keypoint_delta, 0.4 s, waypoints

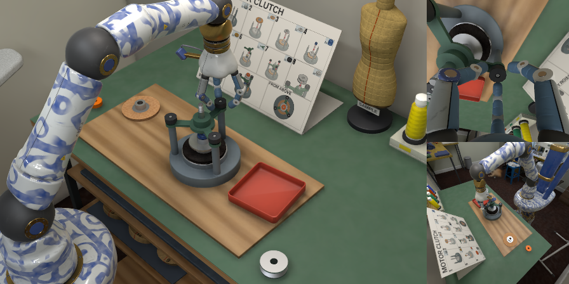R -33 916 1201, 0 100 0, 78 0 62, 38, tips 0 -27 146, 24 13 147, -24 14 147. Base. Camera 1872, -4 66 75, 100 5 0

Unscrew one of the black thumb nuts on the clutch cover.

R500500500484500549516501451i500500500m499500500 B500500500
